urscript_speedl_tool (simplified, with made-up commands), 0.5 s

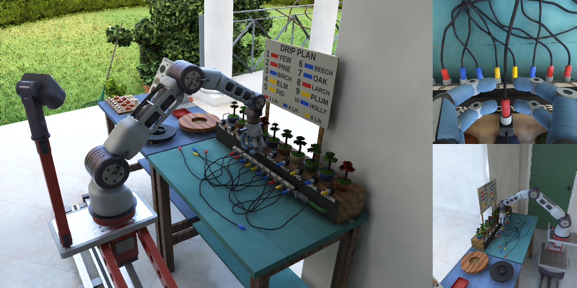R 167 794 1478, 1 100 0, -52 0 85, 22, tips 19 -19 131, 18 19 130, -18 20 131, -18 -19 131. Base. Camera 915, 0 46 89, 100 0 0

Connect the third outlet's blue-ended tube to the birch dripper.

speedl(in_tool([0.042, -0.029, -0.070, 0.03, 0.00, 0.14]), a=5)
rq_move(211)
set_thumb([0.000, 0.000, 0.000])
set_index([0.000, 0.000, 0.000])
set_middle([0.000, 0.000, 0.000])
set_ring([0.000, 0.002, 0.000])
set_base([0.000, 0.000, 0.000])
